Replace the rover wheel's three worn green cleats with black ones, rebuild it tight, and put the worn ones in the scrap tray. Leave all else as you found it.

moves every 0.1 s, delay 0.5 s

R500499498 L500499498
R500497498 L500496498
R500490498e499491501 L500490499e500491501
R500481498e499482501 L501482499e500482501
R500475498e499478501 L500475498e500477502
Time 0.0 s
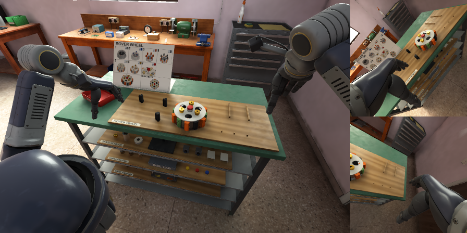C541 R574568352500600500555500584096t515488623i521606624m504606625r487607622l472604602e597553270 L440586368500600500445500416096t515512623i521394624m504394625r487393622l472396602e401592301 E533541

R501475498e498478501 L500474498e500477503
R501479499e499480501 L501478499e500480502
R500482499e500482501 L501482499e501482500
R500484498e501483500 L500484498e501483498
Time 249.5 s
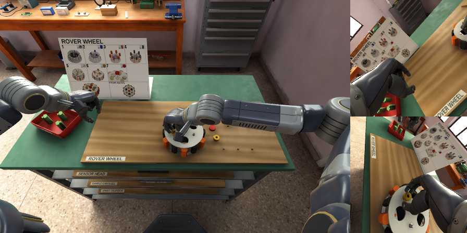C552 R499633338501600500419501558028t515525624i524568625m506569625r490541560l478540555e596571305 L426614344500600500473500404016t515475624i515431626m506457574r490460566l479461559e373567255 E500552

R501501499500450500500l500501501
R500500499500445500500
R500500499500443500500m500499500l500501501e446491524
R500499500501443500500t500504500i499497500m500495500
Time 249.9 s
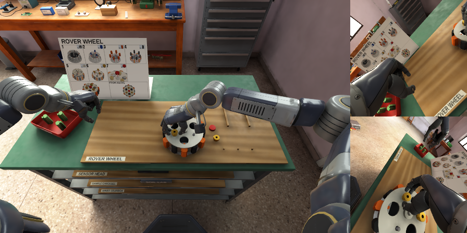C552 R499633338501600500400501510029t515525624i524569625m506569625r490541565l479538558e595572305 L426614344500600500473500404016t515475624i515431626m506457574r490460566l479461559e373567255 E500552

R500499499501443500500e441482517
R501499499501456499500i500497501m500495500
R501498500501478499500t500499500i500497501m500496500
R501499499501508499500i500496500
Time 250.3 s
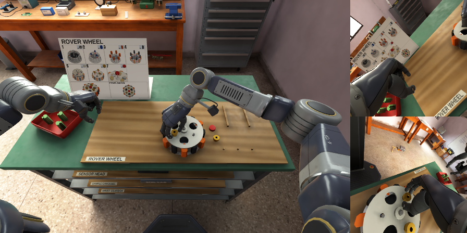C552 R499633338500600499419500441029t515525624i524569625m506569625r490541566l479539559e580579311 L426615344500600500473500404016t515475624i515431626m506457574r490460566l479461559e373567255 E500552

R502500499501537499500t499502499i500499499m500499499e534509494
R503500500500554499500t500512498i499496499m500496498r500500499l501500499
R502500500500559500500t502520495i499493498m499492496r500500497l501500497e556515481
R501499499501558500500t503522493i499490497m499489495
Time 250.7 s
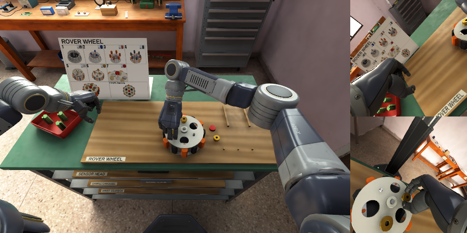C552 R500633338499600499484499401024t516527624i524566625m506564625r490541566l478539559e559573318 L426615344500600500473500404016t515475624i515431626m506457574r490460566l479461559e374567255 E500552

R501499499501557500500i499490496m499488495r500500497l501500497e549505476
R501499499500553501500t504521493i498488496m500488495r500500497l501501498
R501499499500546501500l501501498
R501499499501541500500r500500497l500500498
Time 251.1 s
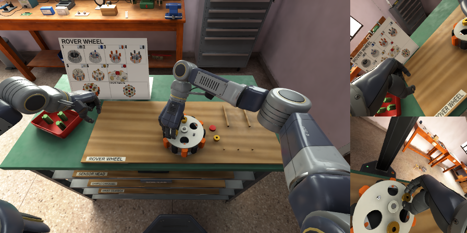C552 R500633338501600500445500417021t514528624i524564625m506563625r490541565l478539559e570577315 L426615344500600500473500404016t515475624i515431626m506457574r490460566l479461559e374567255 E500552

R501499498501539500500l500500498
R501499498501537500500
R501499498500536500500r500501497l500501498
R501500498500537500500e493514500
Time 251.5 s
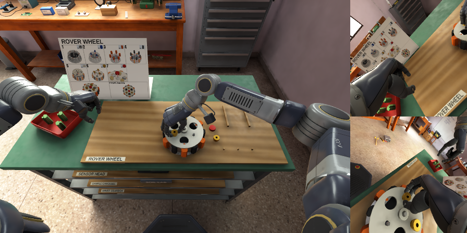C552 R499633338500600499401500486017t514530624i524563625m506562625r490541562l479539556e591580306 L426615344500600500473500404016t515475624i515431626m506457574r490460566l479461559e373567255 E500552

R501499498501541500500
R501499498501546500500
R500499499501551499500t504520493r500501499l500501499e461524513
R500499499501555499500e449519517
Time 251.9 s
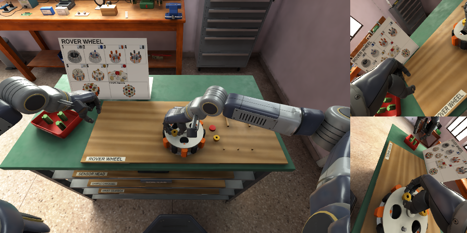C552 R499633338500600499410501544018t514530624i524563625m506562625r490540559l479540553e597577302 L426615344500600500473500404016t515475624i515431626m506457574r490460566l479461559e373567255 E500552

R500499499501558499500
R500499499501559499500t504519494i498489497m499490496r500501500e439515512
R500499498501540499500t502509498i499495499m500496499
R500499498501513499500t499500500i500501500m500501500r500499500
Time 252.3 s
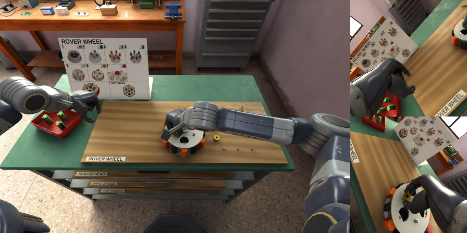C552 R500634338499600499453501588018t514530624i524563625m506562625r490541557l478541552e591585303 L426615344500600500473500404016t515475624i515431626m506457574r490460566l479461559e373567255 E500552

R501499499501483500500t500498500i500502500m500502500r500499500
R501499499500458500500t500497500i500503500m500503500e542488496
R501499499500445500500t500497500i500503500m500503500
R501499499500442500500e555480486
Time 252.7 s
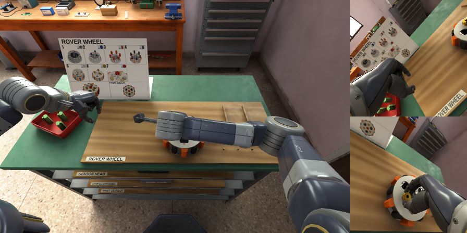C552 R500634338499600499536501593018t515530624i524563625m506562625r490542556l478542551e568594309 L426615344500600500473500404016t515475624i515431626m506457574r490460566l479461559e373567255 E500552

R501499499500446500500m500502500l500500501
R501499499500451501500i500501500m500503500r500498503l500500503e537474489
R500499499500455501500t501499500r500499506l500499503e527466496
R501499500500460501500l501497504
